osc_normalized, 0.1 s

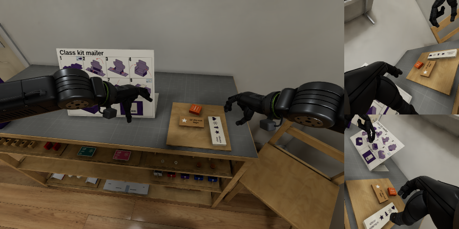R 474 -149 191, 17 17 -97, 84 49 23, 39, tips 12 13 105, 20 65 105, 6 66 105, -9 34 55, -18 33 50. L 472 152 191, 17 -18 -97, -84 49 -24, 81, tips 13 11 103, 20 -88 105, 5 -90 105, -9 -34 55, -18 -32 50. Base. Head 6 46. Camera 133 9 531, 69 7 -72, 11 -99 0

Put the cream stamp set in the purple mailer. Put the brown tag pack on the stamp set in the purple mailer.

[0.018, 0.002, -0.010, -0.001, 0.015, 0.055, -0.05, 0.000, -0.013, 0.000, -0.005, 0.015, -0.003, 0.000, 0.012, 0.000, 0.000, 0.000, 0.000, 0.000, 0.000, 0.000, 0.022, -0.034, -0.010, -0.003, 0.015, 0.028, -1.00, 0.000, -0.023, 0.002, 0.000, 0.022, 0.003, -0.002, 0.012, -0.002, 0.000, 0.000, 0.000, 0.000, 0.000, 0.000, 0.000, 0.000, 0.000, 0.000, 0.000]
